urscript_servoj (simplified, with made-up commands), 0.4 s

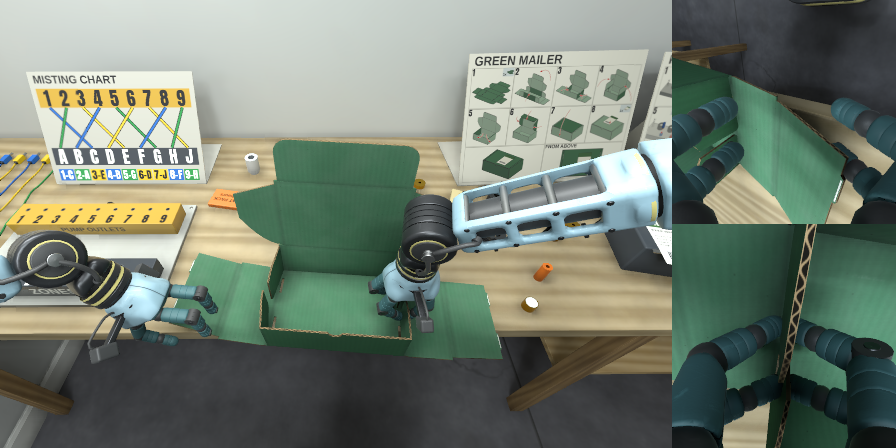R joints 108 32 -128 115 -90 57 165, 408 -114 30, 5 0 -100, -7 100 0, 0, tips 19 -7 130, 19 7 127, -19 7 110, -19 -7 110. L joints 101 85 -123 123 -71 54 114, 358 228 55, -1 -53 -85, 2 85 -53, 60, tips 19 38 120, 19 -38 120, -19 -38 120, -19 39 120. Torso joints 713. Base. Head 0 48. Camera 131 2 561, 66 0 -75, 0 -100 0
right: servoj([1.8871, 0.5573, -2.2406, 2.0049, -1.5770, 0.9959, 2.8721])
right: rq_move(255)
right: set_thumb([0.019, -0.007, 0.130])
right: set_index([0.019, 0.007, 0.127])
right: set_middle([-0.019, 0.007, 0.110])
right: set_ring([-0.019, -0.007, 0.110])
left: servoj([1.7666, 1.4787, -2.1454, 2.1504, -1.2396, 0.9442, 1.9976])
left: rq_move(118)
left: set_thumb([0.019, 0.038, 0.120])
left: set_index([0.019, -0.038, 0.120])
left: set_middle([-0.019, -0.038, 0.120])
left: set_ring([-0.019, 0.039, 0.120])
set_torso([0.713])
set_base([0.000, 0.000, 0.0000])
set_head([-0.0005, 0.8440])

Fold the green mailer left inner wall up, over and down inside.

right: servoj([1.8832, 0.5598, -2.2369, 2.0067, -1.5825, 0.9982, 2.8729])
right: set_thumb([0.018, 0.001, 0.127])
right: set_index([0.019, -0.002, 0.123])
right: set_middle([-0.019, 0.001, 0.106])
right: set_ring([-0.019, 0.000, 0.105])
left: servoj([1.7485, 1.2928, -1.9397, 2.0813, -1.1582, 1.0172, 2.1539])
left: set_ring([-0.019, 0.038, 0.120])
set_base([0.000, 0.000, 0.0001])
set_head([0.0008, 0.8422])
